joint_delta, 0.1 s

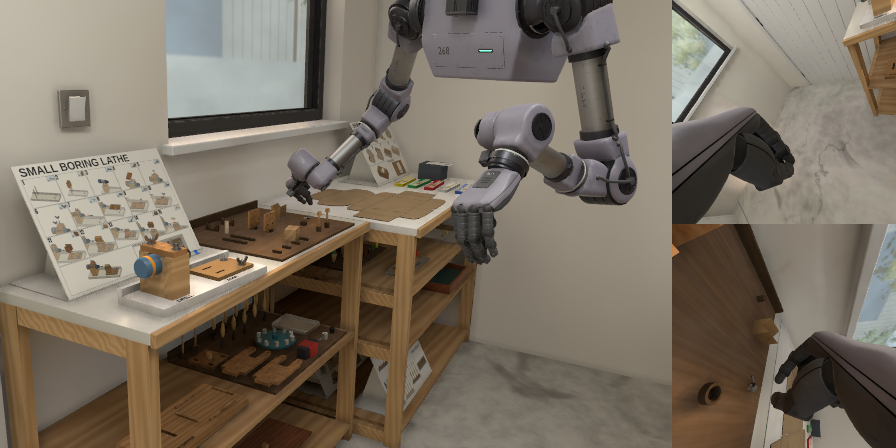R joints -37 41 84 -6 -86 86, 54 -667 75, -64 -17 -75, 14 -99 10, 3, tips 15 33 124, 22 60 126, 5 43 74, -11 40 66, -27 37 59. L joints -20 10 135 0 -80 0, 345 322 213, -3 16 -99, -100 5 4, 0, tips 14 -41 123, 21 -51 125, 5 -50 125, -11 -51 122, -29 -52 109. Torso joints 787. Base. Camera 1062 963 493, -55 -80 -25, -83 56 4

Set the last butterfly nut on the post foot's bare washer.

R511491485491507495501t500501500i500500500m500499500r500500500l499500499 L500501500500500501501t501498499i500503499m500501500r500500500 B500500500
